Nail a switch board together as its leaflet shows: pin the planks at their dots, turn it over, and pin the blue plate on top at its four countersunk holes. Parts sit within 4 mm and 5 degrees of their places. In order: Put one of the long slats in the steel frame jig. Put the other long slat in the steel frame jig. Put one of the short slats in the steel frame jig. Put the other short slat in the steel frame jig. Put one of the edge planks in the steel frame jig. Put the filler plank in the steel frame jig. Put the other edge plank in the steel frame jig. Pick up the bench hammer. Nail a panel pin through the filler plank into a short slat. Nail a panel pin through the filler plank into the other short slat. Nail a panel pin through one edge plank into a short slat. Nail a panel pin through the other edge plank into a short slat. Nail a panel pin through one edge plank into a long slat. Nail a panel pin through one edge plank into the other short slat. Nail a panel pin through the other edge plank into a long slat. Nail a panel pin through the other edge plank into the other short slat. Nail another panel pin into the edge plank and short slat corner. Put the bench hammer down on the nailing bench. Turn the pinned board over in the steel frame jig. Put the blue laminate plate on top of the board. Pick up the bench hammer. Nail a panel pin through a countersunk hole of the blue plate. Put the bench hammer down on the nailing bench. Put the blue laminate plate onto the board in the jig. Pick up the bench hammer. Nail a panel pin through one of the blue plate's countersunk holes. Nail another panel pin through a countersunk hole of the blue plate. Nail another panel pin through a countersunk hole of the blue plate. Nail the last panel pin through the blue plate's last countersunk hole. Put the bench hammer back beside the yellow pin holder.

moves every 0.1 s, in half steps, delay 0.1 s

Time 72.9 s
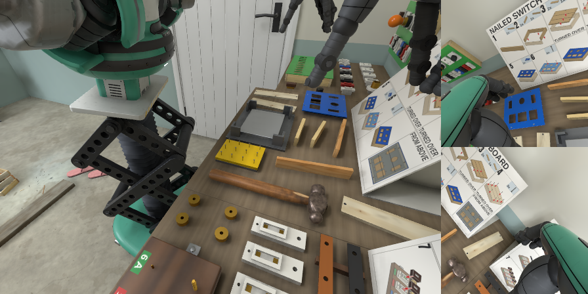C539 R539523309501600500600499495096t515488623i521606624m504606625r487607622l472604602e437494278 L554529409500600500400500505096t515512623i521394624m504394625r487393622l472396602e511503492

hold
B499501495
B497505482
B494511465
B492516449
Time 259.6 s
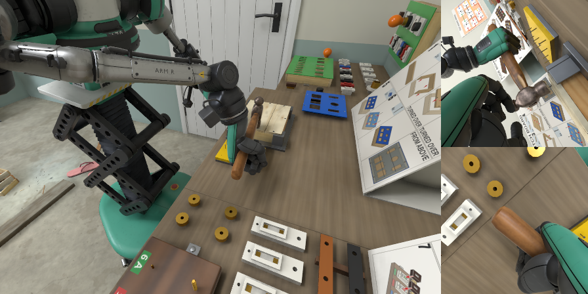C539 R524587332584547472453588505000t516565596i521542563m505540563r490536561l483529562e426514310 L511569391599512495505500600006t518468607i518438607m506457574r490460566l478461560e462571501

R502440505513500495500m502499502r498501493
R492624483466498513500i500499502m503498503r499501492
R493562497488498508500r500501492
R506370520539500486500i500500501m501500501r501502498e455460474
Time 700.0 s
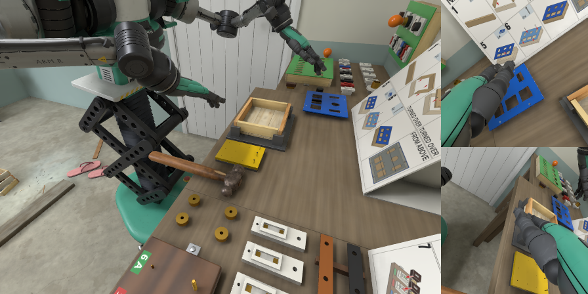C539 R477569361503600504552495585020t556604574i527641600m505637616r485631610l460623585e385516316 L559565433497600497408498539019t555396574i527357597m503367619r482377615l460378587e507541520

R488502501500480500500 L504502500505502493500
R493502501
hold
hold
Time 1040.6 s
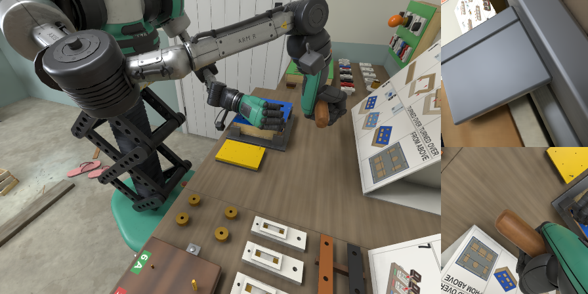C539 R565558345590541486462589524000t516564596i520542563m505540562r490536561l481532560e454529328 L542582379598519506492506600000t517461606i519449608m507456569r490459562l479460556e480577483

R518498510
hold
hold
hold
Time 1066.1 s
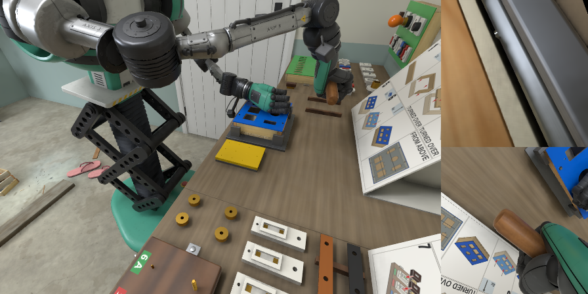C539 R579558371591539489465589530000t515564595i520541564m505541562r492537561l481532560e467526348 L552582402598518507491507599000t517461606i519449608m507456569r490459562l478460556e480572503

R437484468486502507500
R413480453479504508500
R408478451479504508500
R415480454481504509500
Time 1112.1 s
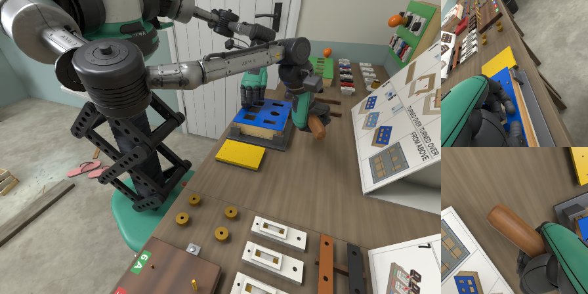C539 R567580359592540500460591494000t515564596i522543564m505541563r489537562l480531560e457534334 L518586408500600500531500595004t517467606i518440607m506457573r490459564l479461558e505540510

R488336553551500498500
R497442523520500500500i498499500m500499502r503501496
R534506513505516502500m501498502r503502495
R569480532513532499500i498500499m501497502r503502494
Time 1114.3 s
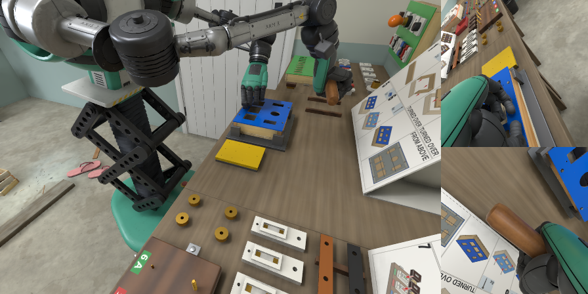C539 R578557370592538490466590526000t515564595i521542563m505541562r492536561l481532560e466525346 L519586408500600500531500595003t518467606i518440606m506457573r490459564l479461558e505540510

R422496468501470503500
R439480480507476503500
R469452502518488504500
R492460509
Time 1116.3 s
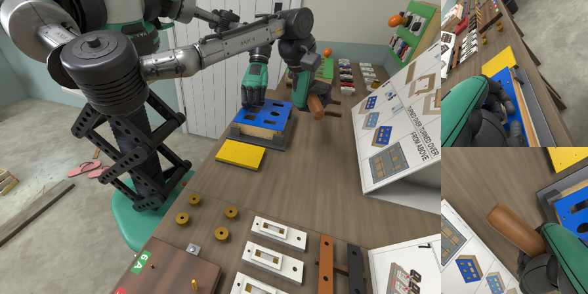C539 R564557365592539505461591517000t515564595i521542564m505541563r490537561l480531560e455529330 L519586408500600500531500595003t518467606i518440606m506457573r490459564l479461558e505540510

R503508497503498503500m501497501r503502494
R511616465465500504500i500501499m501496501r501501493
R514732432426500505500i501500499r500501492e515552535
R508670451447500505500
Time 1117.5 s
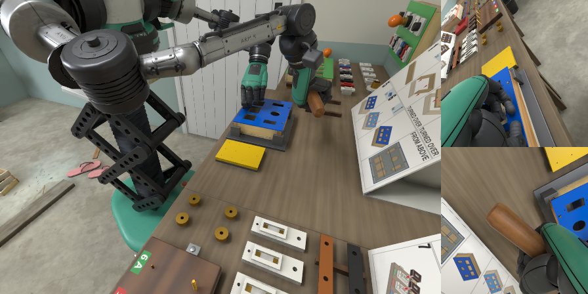C539 R565566363591541502459591508000t515564595i521541564m505541563r489537562l480532560e456529330 L519586408500600500531500595004t517467606i518440606m506457573r490459564l479461558e505540510

R493442516522500499500
R487318551558500497500i500501500m500500502r502503496
R491384531534500497500i499501499m500499501r503502495
R518492514510506502500r503502494
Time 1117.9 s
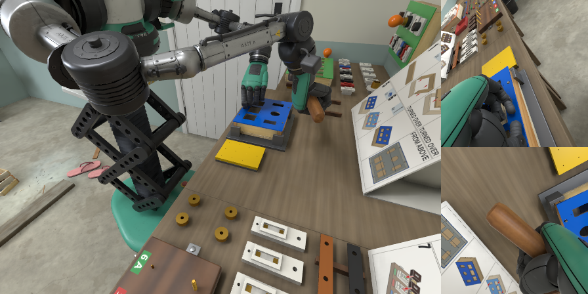C539 R564560364592540504460591513000t515564595i521542564m505541563r490537561l480531560e455529330 L519586408500600500531500595003t518467606i518440606m506457573r490459564l479461558e505540510

R565502526511522500500m501497501r503502493
R584472543520530498500i500500499m501496501r501501492
R571466542520530500500i501500499r499501492
R543476527515520500500
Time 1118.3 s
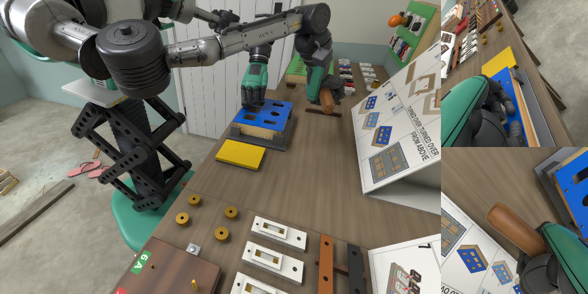C539 R576560369592539493463590524000t515564595i520542563m505541562r492537561l481532560e463527340 L519586408500600500531500595003t518467606i518440606m506457573r490459564l479461558e505540510

R519484512
hold
hold
hold
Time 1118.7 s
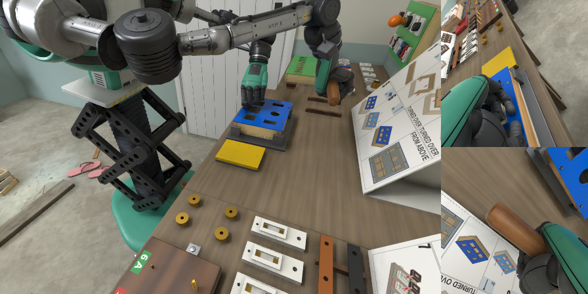C539 R580558371591539489465589529000t515564595i521542563m505541562r491536561l481532560e467524348 L519586408500600500531500595003t518467606i518440606m506457573r490459564l479461558e505540510

R499498502504500500500
hold
R484510491502492501500
R457528473498474504500
R436544457496464505500
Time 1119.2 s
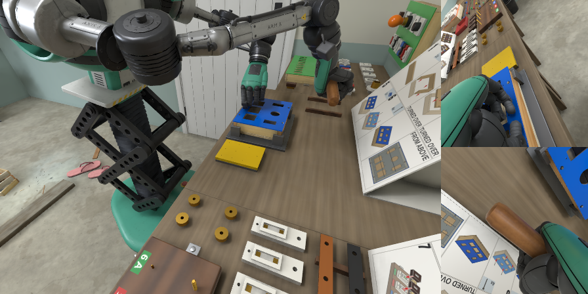C539 R579558371592539490465590527000t515564595i521542563m505541562r491536560l481532560e467525347 L519586408500600500531500595003t518467606i518440606m506457573r490459564l479461558e505540510

R433546453496462505500
R449518471503470503500
R471472496516484503500e479492469
R496520494498496504500e497498497
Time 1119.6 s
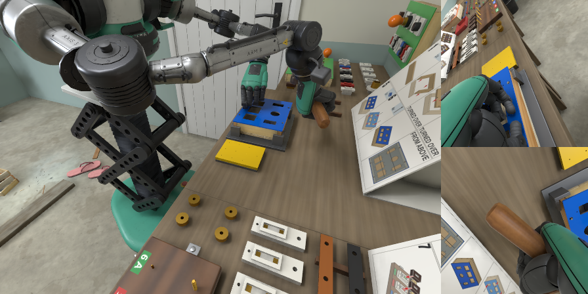C539 R567567364591541509459590513000t515564595i521542563m505541562r491536560l481532560e457532333 L519586408500600500531500595003t518467606i518440606m506457573r490459564l479461558e505540510

R513664455450500504500e517534536
R509658460455500504500i500499500m500499501r499502498
R495444515523500501500r498503498
R489380530539500500500m500498501r497503499
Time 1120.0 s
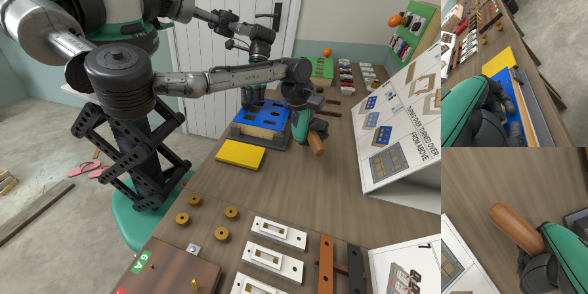C539 R568585359590543503457590495000t515564595i521542564m505540563r491535561l481531560e457535336 L519586408500600500531500595004t517467605i518440606m506457573r490459564l479461558e505540510

R503554484480500500500r497502496
R503626469463500506500i500500499m501496501r497502495
R496446518523500503500r498501494
R493380530538500499500
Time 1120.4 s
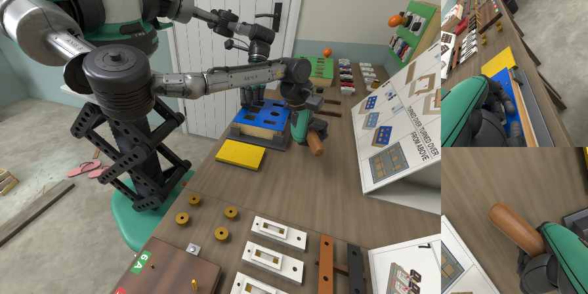C539 R567585358590543503457590496000t515564595i521542564m505540563r489536562l480531560e457536336 L518586408500600500531500595004t517467606i518440606m506457573r490459564l479461558e505540510

R503554484480498500500m500499501r503501496e511506516
R503626469463498504500r503503495
R497446516523500501500m501497502r503502494
R493382530538500499500i501500499m501496501r502502494l501501498
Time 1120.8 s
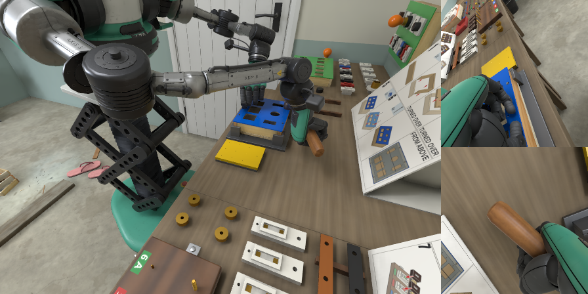C539 R567585358590544503457590496000t515564595i520542564m505541563r491536561l481531560e457535335 L518586408500600500531500595004t517467606i518440606m506457573r490459564l479461558e505540510

R505554485478500499500r501501493
R503626469463500506500m501495500r499501493
R496446518523500501500
R493380530538500499500i499500500m500500502r497503498
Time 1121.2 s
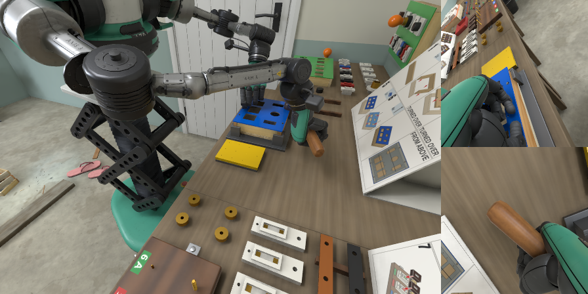C539 R567585358590544503457590496000t515564596i521542564m506540563r492535560l481531559e457536336 L518586408500600500531500595004t517467606i518440606m506457573r490459564l479461558e505540510

R505554485478498499500r496503499e510508517
R503626469463498506500i498500500m500498502
R496448518523500501500m500497501r497503498
R491324546557500499500i500499499m500496501r499503496
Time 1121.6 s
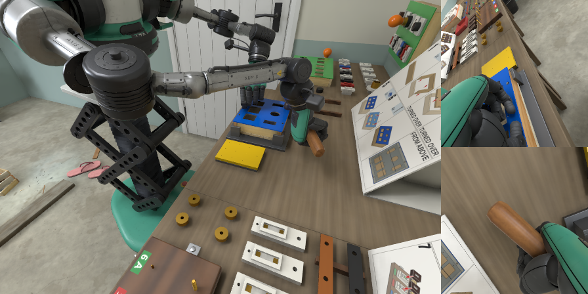C539 R567585358590544503457590495000t515564595i520542564m505541563r489536562l480531560e457535336 L518586408500600500531500595004t517467606i518440606m506457573r490459564l479461558e505540510

R492388529535500500500i501499499m501495500r500502494
R514490513507508503500i501500500m500499501r502500496
R559496530504528502500i502500500r503501494
R580466546511538500500i502501499m501497501r503502492
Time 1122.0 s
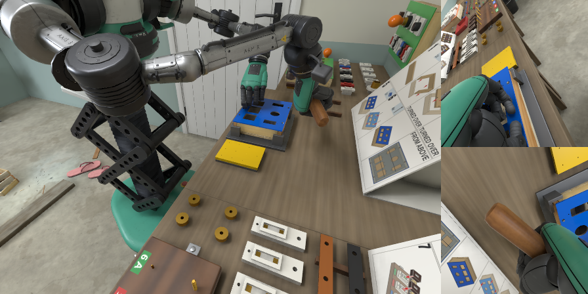C539 R567565364591541511458589516000t515564595i520542564m505541563r489537562l480532560e457531333 L518586408500600500531500595003t517467606i518440606m506457573r490459564l479461558e505540510

R568462545513536501500m502496501r503502492
R538474528511524500500r502501492
R514484513506512501500i500499499m502495500r500501492
R504494502
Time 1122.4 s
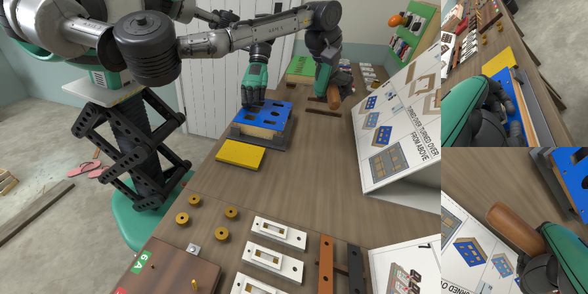C539 R580559371591541492463588528000t515564596i522542564m506541562r492537561l481532560e467525348 L519586408500600500531500595003t518467606i518440606m506457573r490459564l479461558e505540510

hold
hold
hold
hold
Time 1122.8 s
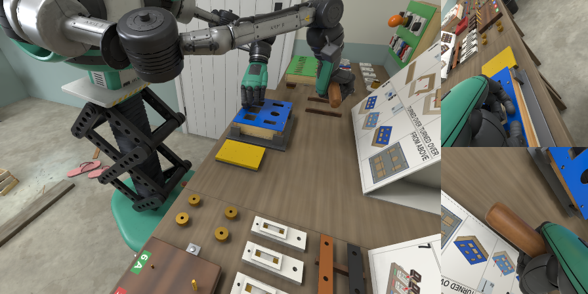C539 R581559371591541491463588529000t515564596i521542564m506541562r492536560l481532560e468524350 L519586408500600500531500595004t518467606i518440606m506457573r490459564l479461558e505540510

L501478503r500500501
L509454508500502500500m500500501
L536444527500504500500l500500501
L565456550500508500500m500500501r500500501e502470516
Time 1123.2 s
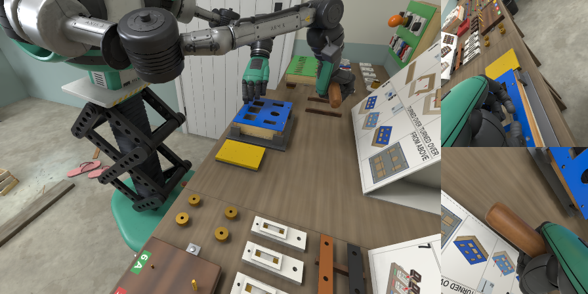C539 R581559371591541491463588529000t515564596i521542564m506541562r492536560l481532560e468524350 L520580409500600500532500595004t517467606i518439608m506457573r490459565l479461559e505538510

L584470567500510500500m500500501
L591480571500510500500
R497498501 L590496570500508500500
L591510566501508498500
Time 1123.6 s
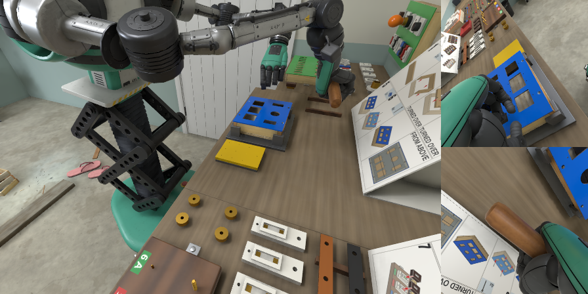C539 R581559371591541491463588529000t515564596i521542564m506541562r492536560l481532560e468524350 L537575422500600500538500593004t517467606i518439608m506457574r490459566l478461559e505534513

L586534562
L579550554
L559568541
L538574528
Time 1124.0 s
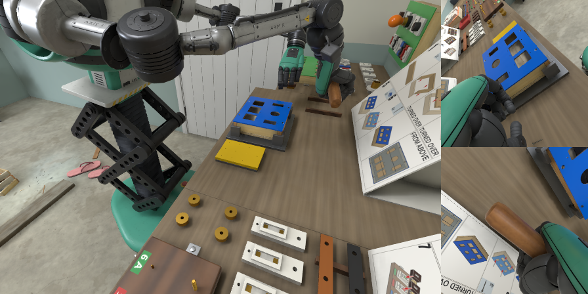C539 R581559371591541491463588529000t515564596i521542564m506541562r492536560l481532560e468524350 L554582434500600500540500591004t517467606i518439608m506457574r490459566l478461559e506535511

L519566512
L505546504e501508494
L498524499
hold
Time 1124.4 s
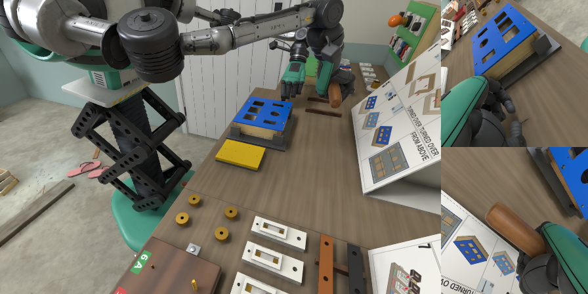C539 R581559371591541491463588529000t515564596i521542564m506541562r492536560l481532560e468524350 L558595437500600500541500591004t517467606i518439608m506457574r490459566l478461559e506538508

hold
hold
L498510499500498500500
L500520500500496500500
L500526500500496500500
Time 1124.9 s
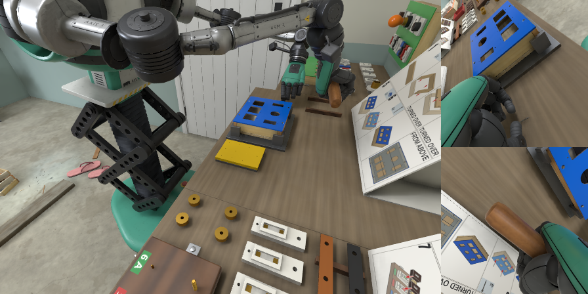C539 R581559371591541491463588529000t515564596i521542564m506541562r492536560l481532560e468524350 L558596437500600500540500592004t517467606i518439608m506457574r490459566l478461559e506538508

L500520500
L498512499
hold
hold
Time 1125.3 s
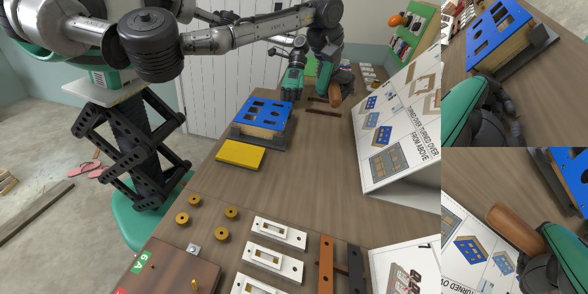C539 R581559371591541491463588529000t515564596i521542564m506541562r492536560l481532560e468524350 L558600437500600500538500592004t517467606i518439608m506457574r490459566l478461559e506540508

hold
Lt500495500i501505500
hold
Li500505500
Li500505500
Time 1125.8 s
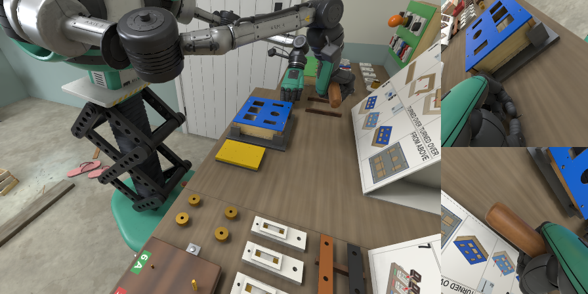C539 R581559371591541491463588529000t515564596i521542564m506541562r492536560l481532560e468524350 L558600437500600500538500592000t517463606i519443608m506457574r490459566l478461559e506540508

Li500505500
Lt500499500
Lt500498500i500503500
Lt500496500
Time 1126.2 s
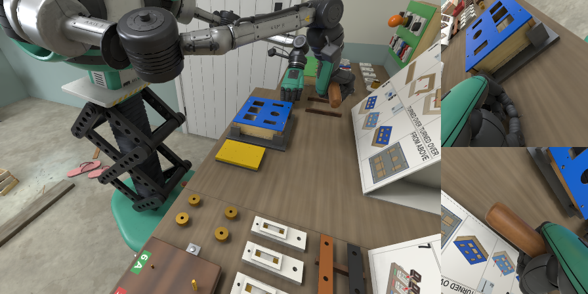C539 R581559371591541491463588529000t515564596i521542564m506541562r492536560l481532560e468524350 L558600437500600500538500592000t517462606i519448608m506457574r490459566l478461559e506540508

Lt500496500
Lt500500499i500502499
Lt501499498i501503498m500500498r500500498l501500499
Lm500500497r500500497l501500498
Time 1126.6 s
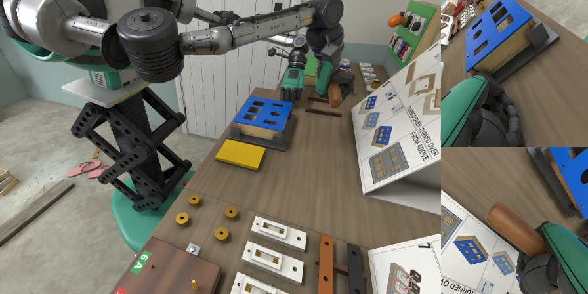C539 R581559371591541491463588529000t515564596i521542564m506541562r492536560l481532560e468524350 L558600437500600500538500592000t517461607i519448608m506457574r490459566l478461559e506540508

Lt500498499m500500497l501500497
Lm500500498r500500498
L498488499m500500498r500500498l500499498
L498478499
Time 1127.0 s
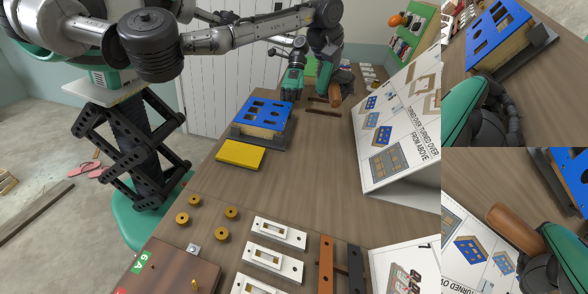C539 R581559371591541491463588529000t515564596i521542564m506541562r492536560l481532560e468524350 L558600437500600500538500592000t517461606i520449608m506457571r490459563l479461557e506540508

L500468500
L499466502
L500466500
L498470499
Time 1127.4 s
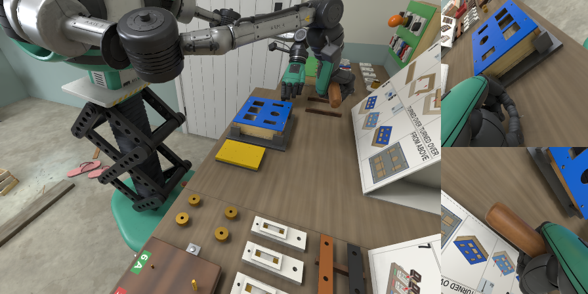C539 R581559371591541491463588529000t515564596i521542564m506541562r492536560l481532560e468524350 L558594437500600500538499592000t517461606i520449607m506457569r490459562l479460556e506539509

L498482499
L497492501
hold
hold
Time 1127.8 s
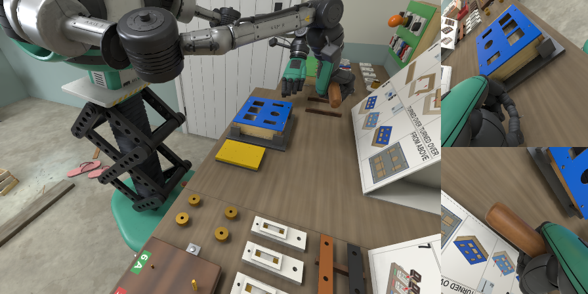C539 R581559371591541491463588529000t515564596i521542564m506541562r492536560l481532560e468524350 L558591437500600500538500592000t517461606i520449607m506457569r490459562l479460556e506537509

hold
R492496503 L498478499
R487496505 L496458498498500499500
R482496507 L489446495494500489500
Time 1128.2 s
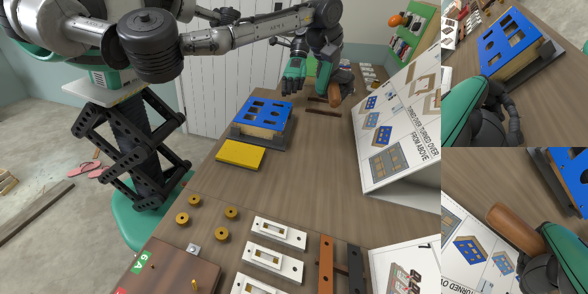C539 R580559372591541491463588529000t515564596i521542564m506541562r492536560l481532560e468524349 L558589437500600500538500592000t517461606i520449607m506457569r490459562l479460556e506537509

R479496508 L481450494491500476500
R475496511506500501500 L475464491488500468500
R473496512 L474476491487498466500e467480560
R470498513e486502472 L473486492485498465500
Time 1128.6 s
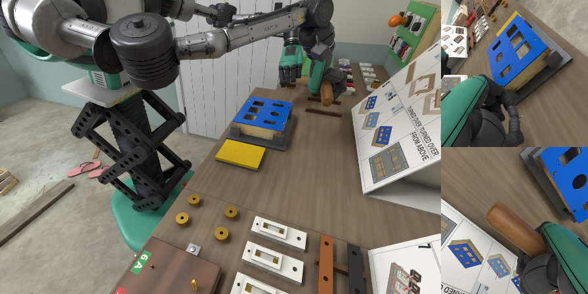C539 R576559373591540490464589529000t515564596i521542564m506541562r492536560l481532560e466526346 L555580435517598494538500592000t517461606i520449607m506457569r490459562l479460556e503534517

R466498513e486502472 L473486492485500465500
R466494513 L475486493485500465500
R465498515 L474486491485500465500
R466498513 L475486491485498465500
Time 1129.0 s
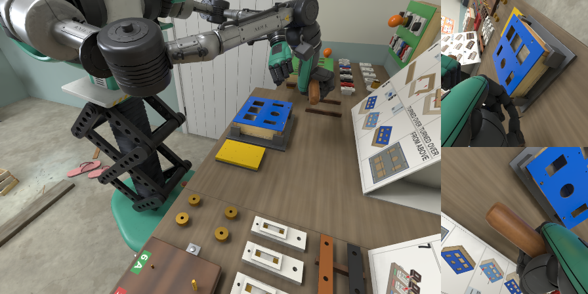C539 R570559376591540491464589529000t515564596i521542564m506541562r492536560l481532560e463527341 L551577433540590484537499593000t517461606i520449607m506457569r490459562l479460556e495530528

R467496516 L475488491487498466500
R466496513 L475488493487500466500
R465496515 L475488493486500463500
R466498513 L475490491486498463500
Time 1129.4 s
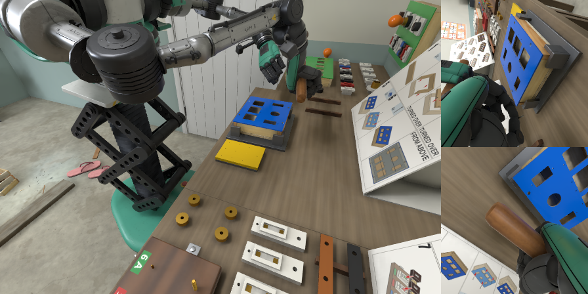C539 R563559379591540491464589529000t515564596i521542564m506541562r492536560l481532560e461528337 L547574431561576476537499593000t517461606i520449607m506457569r490459562l479460556e489526535

R469496515 L474490489485500465500
R474498510 L470494485486502468500
R476498509 L466498483489504471500
R479498508 L459500478489506471500
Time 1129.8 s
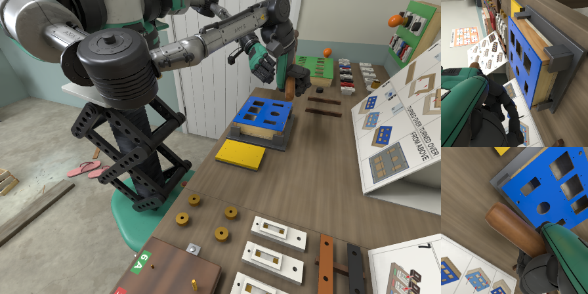C539 R558559381591540491464589529000t515564596i521542564m506541562r492536560l481532560e459529334 L542572428577556470537500593000t517461606i520449607m506457569r490459562l479460556e484522539

R481496509 L458502475489506471500e482534505
R482496507 L454504471487508470500e477554503
R482496507 L452506470487508470500e465574500
R483498508 L446508468486508468500e452590494
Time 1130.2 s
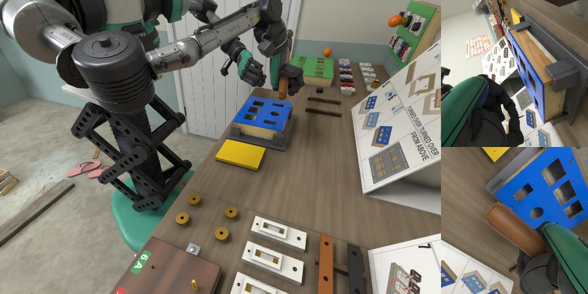C539 R554559383591540491464589529000t515564596i521542564m506541562r492536560l481532560e457530333 L534572422584538461542501591000t517460606i520449607m506457569r490459562l479460556e480528540

R484496506 L446518468487510470500e437600490
R484498506 L446526468489510475500e434598482
R487496505 L462530477492508483500
R491498505 L480530487
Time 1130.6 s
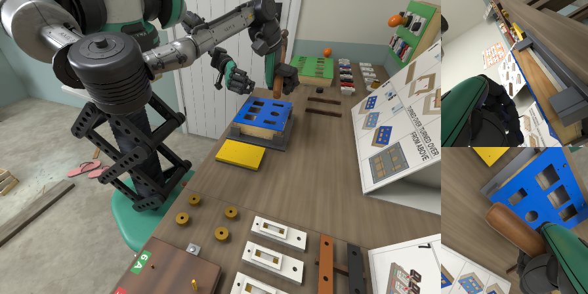C539 R551559384591540491464589529000t515564596i521542564m506541562r492536560l481532560e456530332 L523575416587518453547500588000t517460606i520450607m506457569r490459562l479460556e469547538

L493518495499502497500
hold
hold
hold
L498504499494502499500
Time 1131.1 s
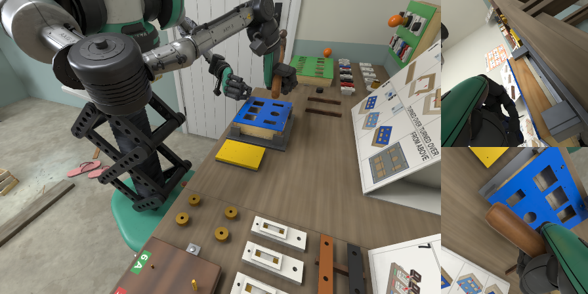C539 R551559385591540491464589529000t515564596i521542564m506541562r492536560l481532560e456530332 L522578414586516452549500587000t517460606i520450607m506457569r490459562l479460556e464553536

L500508500488500501500
L499510502490500502500
L499506502
L498504499
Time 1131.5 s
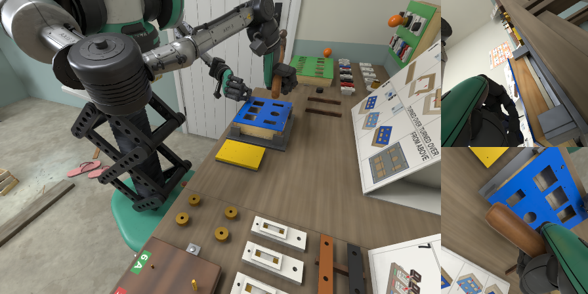C539 R551559385591540491464589529000t515564596i521542564m506541562r492536560l481532560e456530332 L522580414586514451549505587000t517460606i520450607m506457569r490459562l479460556e458558534

L498504499
hold
L500504500
L500506500
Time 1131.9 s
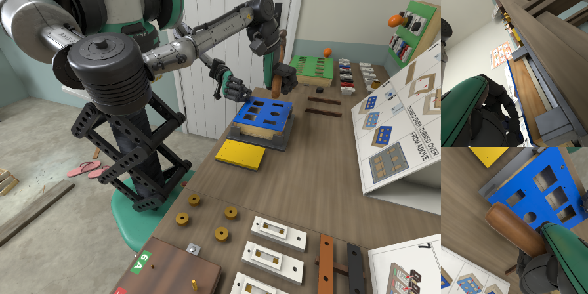C539 R551559385591540491464589529000t515564596i521542564m506541562r492536560l481532560e456530332 L522580414586514451549506587000t517460606i520450607m506457569r490459562l479460556e458559534

L500510500
L500512500
L500510500
L498506499
